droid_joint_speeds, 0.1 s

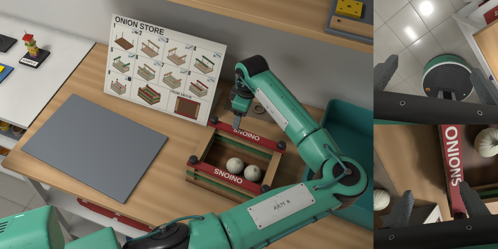R joints 43 95 -41 98 -85 92 144, 439 -635 143, -1 2 -100, -66 75 2, 70. L joints 100 42 -89 88 97 -98 47, 646 250 211, 0 0 -100, 0 -100 0, 110. Torso joints 616. Base. Camera -114 -180 1060, 52 -25 -81, -40 -91 2

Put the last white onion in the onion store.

[0.25, -0.76, 0.22, -0.83, -0.64, 0.46, -0.38, 0.37, 0.00, 0.00, 0.00, 0.00, 0.00, 0.00, 0.00, 0.00, 0.000, 0.000, 0.000, 0.00]
